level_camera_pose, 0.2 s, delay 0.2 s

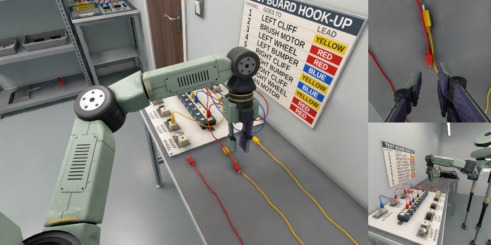R 144 493 448, 5 97 -22, 97 0 23, 22. Base. Camera 593, -3 66 75, 100 4 0
R536623362505597478597500523022 B500500500

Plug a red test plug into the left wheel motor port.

R536625362505597478597500523022
